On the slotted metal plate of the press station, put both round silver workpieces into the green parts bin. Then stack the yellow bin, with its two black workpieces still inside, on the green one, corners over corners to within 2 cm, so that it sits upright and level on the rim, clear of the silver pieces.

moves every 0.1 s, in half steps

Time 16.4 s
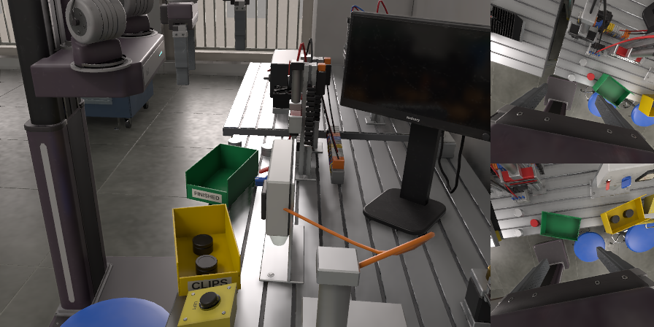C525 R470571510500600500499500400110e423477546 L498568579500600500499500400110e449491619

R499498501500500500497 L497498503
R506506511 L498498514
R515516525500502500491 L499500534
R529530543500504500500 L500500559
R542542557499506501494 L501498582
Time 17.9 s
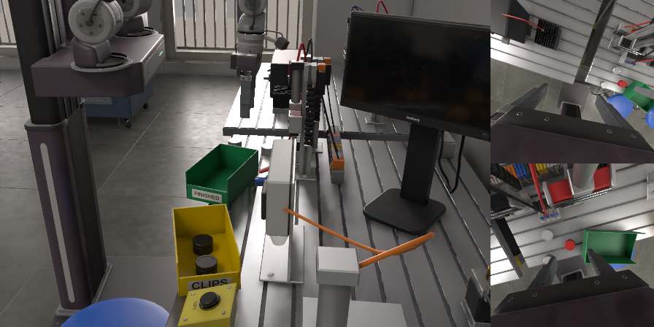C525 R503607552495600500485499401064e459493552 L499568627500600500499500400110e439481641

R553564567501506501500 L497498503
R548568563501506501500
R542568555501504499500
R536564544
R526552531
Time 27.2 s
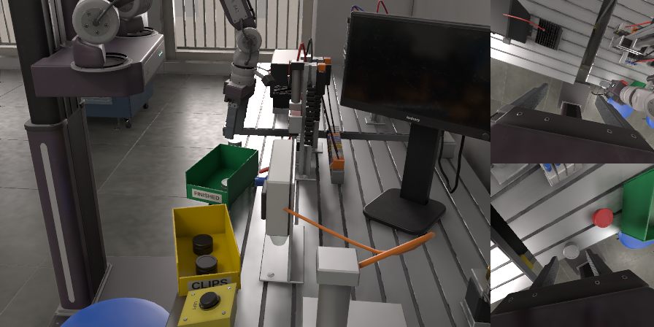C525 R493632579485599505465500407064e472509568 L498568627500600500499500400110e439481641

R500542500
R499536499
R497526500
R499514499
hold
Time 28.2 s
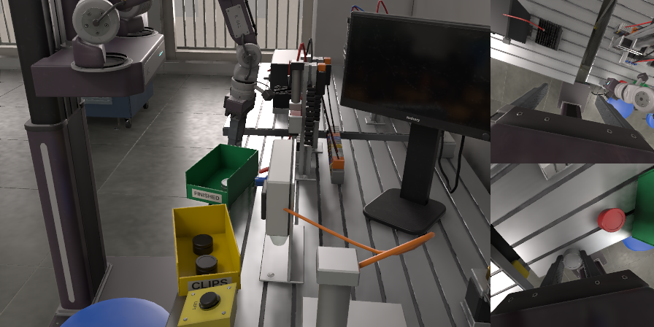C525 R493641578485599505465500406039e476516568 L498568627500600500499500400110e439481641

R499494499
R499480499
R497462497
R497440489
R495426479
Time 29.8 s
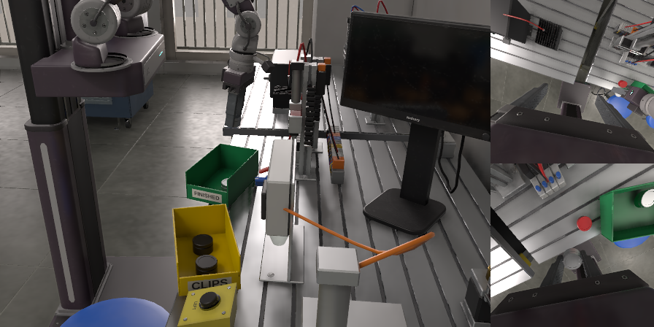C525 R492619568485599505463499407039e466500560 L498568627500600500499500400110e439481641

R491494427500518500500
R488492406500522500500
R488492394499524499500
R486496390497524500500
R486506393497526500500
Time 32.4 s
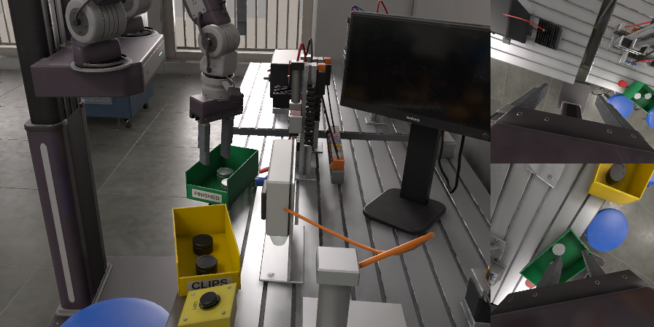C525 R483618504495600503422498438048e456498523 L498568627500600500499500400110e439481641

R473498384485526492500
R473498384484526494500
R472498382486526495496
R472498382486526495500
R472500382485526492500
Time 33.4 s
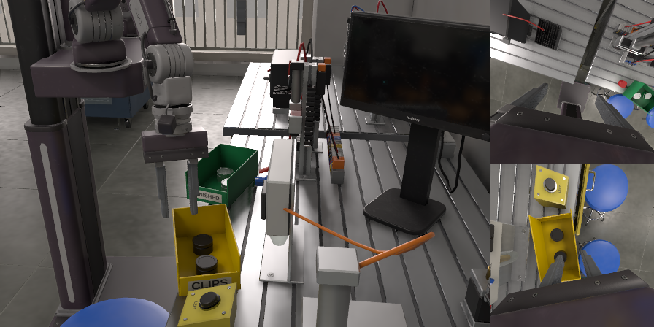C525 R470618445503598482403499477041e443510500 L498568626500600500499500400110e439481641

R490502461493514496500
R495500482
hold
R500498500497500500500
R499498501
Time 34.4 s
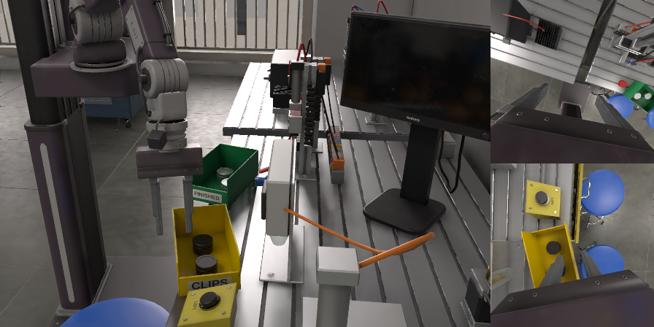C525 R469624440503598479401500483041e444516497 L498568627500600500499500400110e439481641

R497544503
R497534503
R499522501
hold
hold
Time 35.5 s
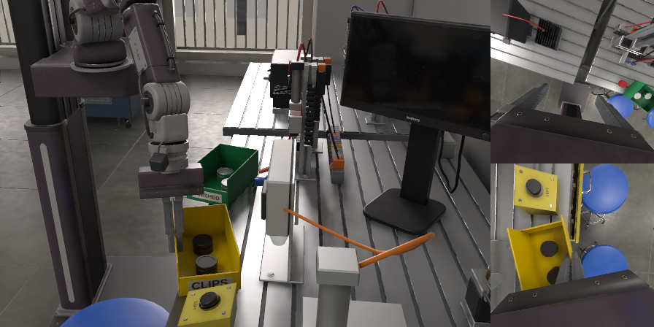C525 R469633440503598479402500483002e445521494 L498568627500600500499500400110e439481641

hold
R497488503
R497470503
R495446509
R488424519
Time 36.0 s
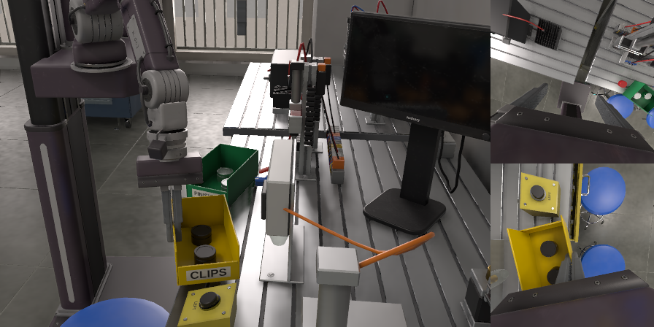C525 R468628440503598479402499483003e444517496 L498568626500600500499500400110e439481641

R484418526
R482426529
R483442525
R487460518
R492476512
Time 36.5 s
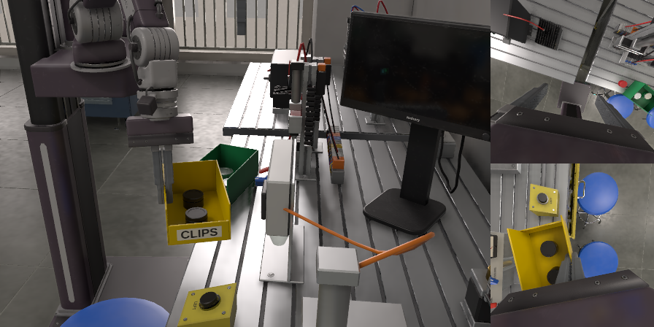C525 R465611446503598479402499483003e439503504 L498568627500600500499500400110e439481641

hold
hold
hold
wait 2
R499496501500500497500
R499496504
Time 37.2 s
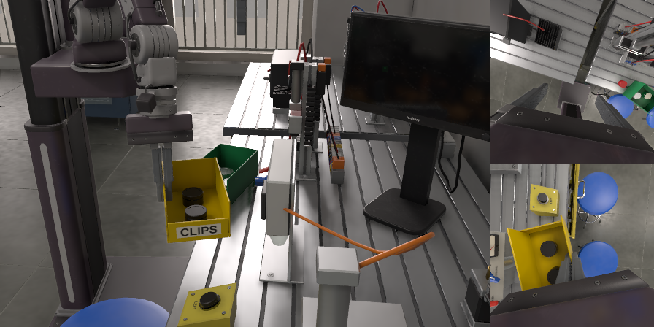C525 R465610447504598479402500483003e439502504 L498568627500600500499500400110e439481641

hold
hold
hold
R501496523500504500500
R505496545500508500500
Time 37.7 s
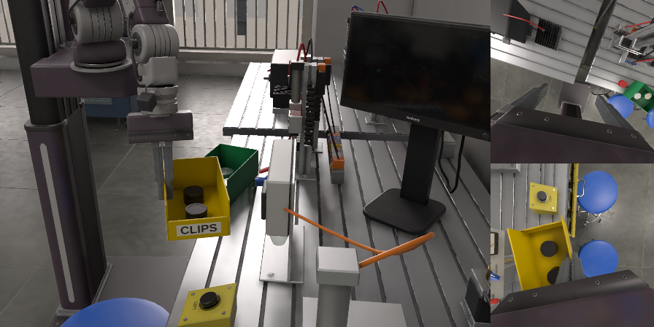C525 R465610450503598478401500485003e439501505 L498568626500600500499500400110e439481641

R509494570500514500500
R511496591501518499500
R513496604501520499500
R512496608501522499500
R512498608503522500500
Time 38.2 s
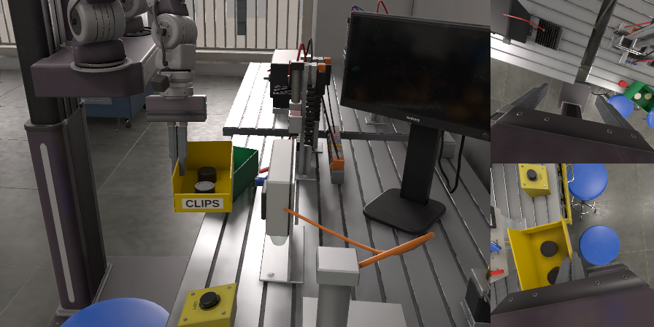C525 R468610474500597477400500502003e443493517 L498568627500600500499500400110e439481641

R514498607503522500500
R512498608503522500500
R514498610501522499500
R514498610501522499500
R512498608503522500500
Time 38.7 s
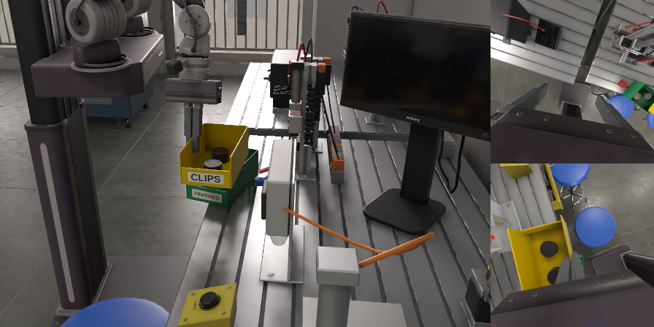C525 R472610501495597478402500522003e447488531 L498568627500600500499500400110e439481641

R511498607503520500500
R512500603501520499500
R511504589501518499500
R508508569503514500500
R503514541503508500500
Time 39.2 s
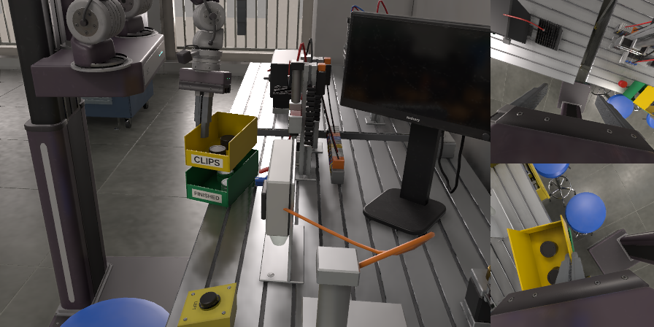C525 R475611524492597479407500536003e452488544 L498568627500600500499500400110e439481641

R502520518501504499500
R500520506501502499500
R499514501
R499506501
R499500501
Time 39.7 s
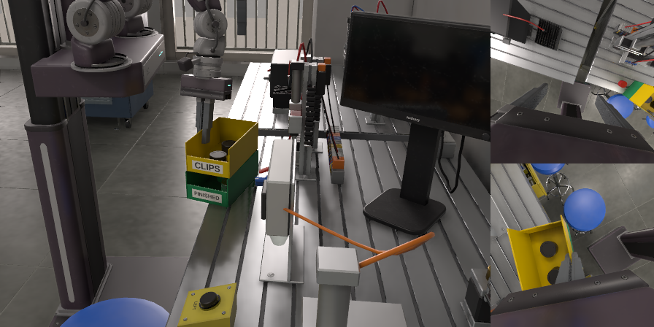C525 R476615525492598480407500537003e455490544 L498568627500600500499500400110e439481641

hold
hold
R499500501500500500528
hold
hold
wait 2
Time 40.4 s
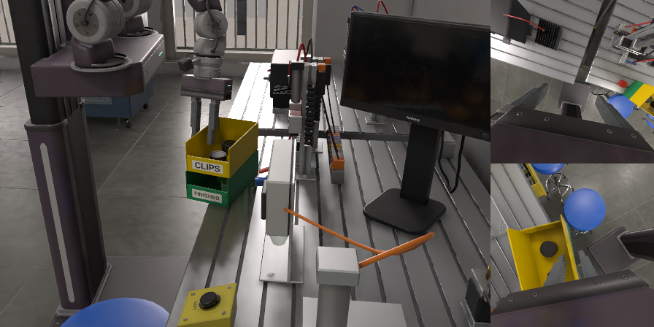C525 R476615525492598480407500537031e456491544 L498568627500600500499500400110e439481641

hold
R499496499
R497480500
R497458500
R494434500
R486418501500500500540
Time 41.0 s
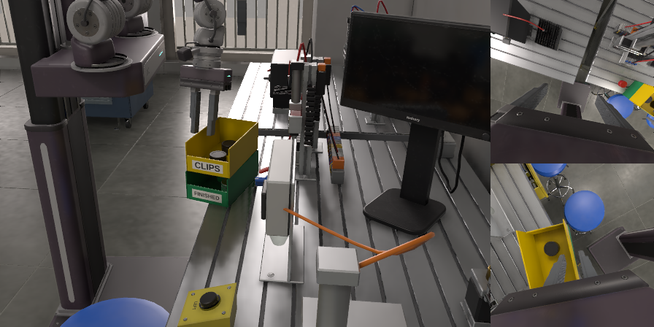C525 R475607525492598480407500537031e449486545 L499568627500600500499500400110e439481641

R466414502
R448420501499500501540
R442434501499500501540
R445446501500502503540
R458462502
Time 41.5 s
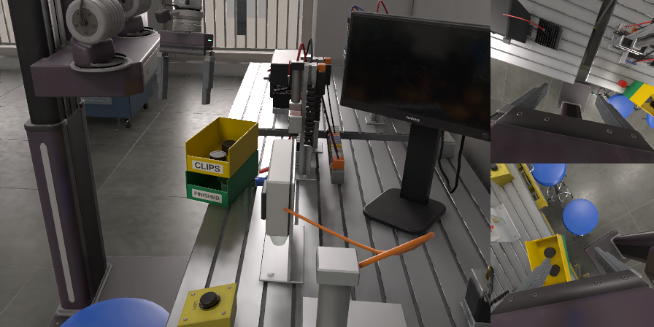C525 R464588525493598480407501537110e426477550 L498568627500600500499500400110e440481641

R472476501
R484488499
R494496500500500500500
hold
hold
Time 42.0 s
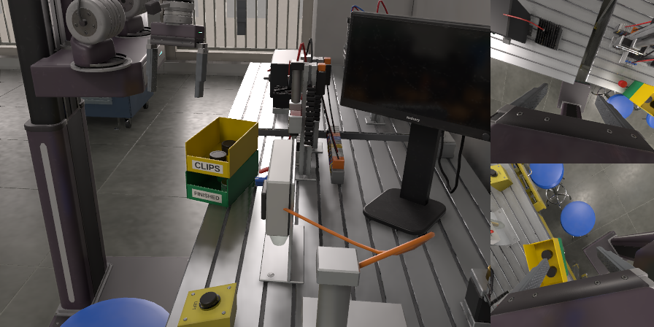C525 R461585525492598480407500537110e420476551 L498568627500600500499500400110e439481641

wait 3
R499498499
hold
hold
R500500500
hold
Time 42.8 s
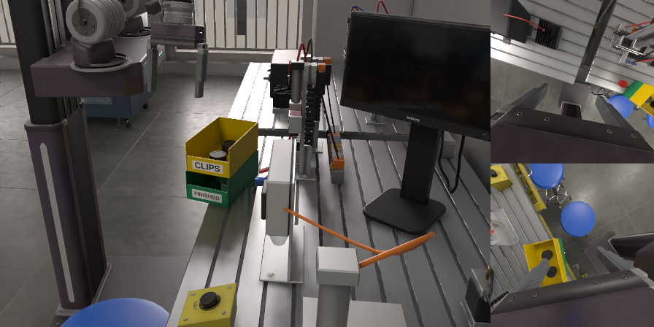C525 R461585525492598480407500537110e420476551 L498568627500600500499500400110e439481641

hold
hold
R499498501
hold
hold
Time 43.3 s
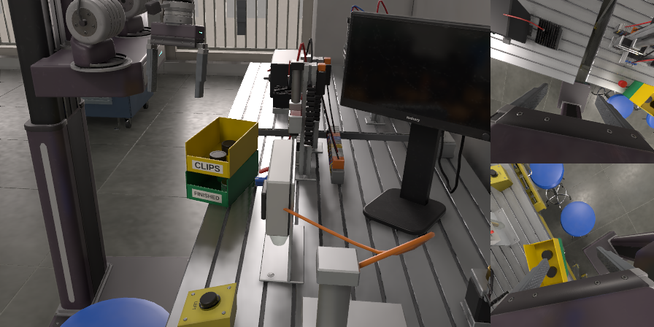C525 R461585525492598480407500537110e420476551 L498568627500600500499500400110e439481641

hold
hold
hold
hold
hold
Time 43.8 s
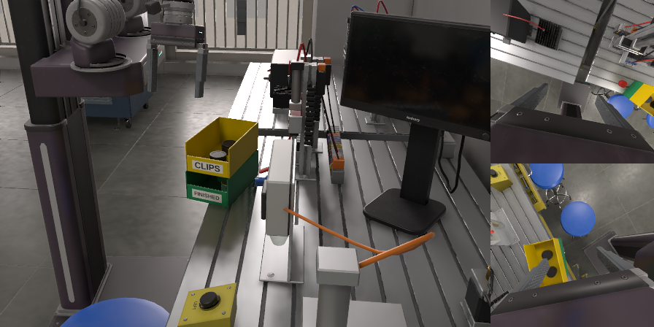C525 R461585525492598480407500537110e420476551 L498568627500600500499500400110e439481641

done
